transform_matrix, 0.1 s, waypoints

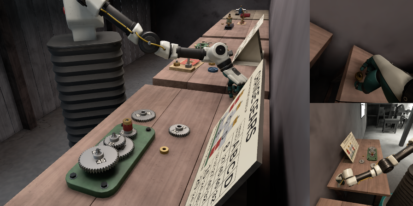R 620 -429 875, 0 0 -100, 63 -77 1, 24, tips 15 20 124, 15 74 126, 6 43 74, -10 41 66, -22 39 59. Base. Camera 36 -1354 1354, 19 88 -44, 97 -22 -3
matrix: 0.773 0.634 0.004 0.620 0.634 -0.773 -0.004 -0.429 0.001 0.006 -1.000 0.875; gripper: 0.024; thumb: 0.015 0.020 0.124; index: 0.015 0.074 0.126; middle: 0.006 0.043 0.074; ring: -0.010 0.041 0.066; little: -0.022 0.039 0.059
base: 0.000 0.000 0.000

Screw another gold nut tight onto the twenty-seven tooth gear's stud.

matrix: 0.783 0.622 -0.002 0.621 0.622 -0.783 -0.002 -0.429 -0.003 0.000 -1.000 0.875; gripper: 0.012; thumb: 0.015 0.027 0.124; index: 0.015 0.063 0.125; middle: 0.006 0.044 0.074; ring: -0.010 0.041 0.065; little: -0.021 0.039 0.059
